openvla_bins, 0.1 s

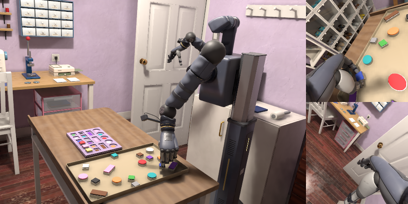R 161 -294 1966, -8 95 30, -74 -26 63, 96, tips 15 -12 123, 21 106 124, 4 106 125, -13 107 122, -28 104 102. L 40 258 1099, -8 95 30, -6 -31 95, 11, tips 15 -28 124, 16 -64 125, 7 -44 70, -9 -40 61, -21 -39 56. Camera 616, 8 -95 -30

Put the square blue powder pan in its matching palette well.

128 128 128 128 128 128 255 128 128 128 128 128 128 128 128 128 128 128 128 128 128 128 116 122 132 127 135 130 0 128 128 128 128 128 128 128 128 127 128 128 126 127 129 127
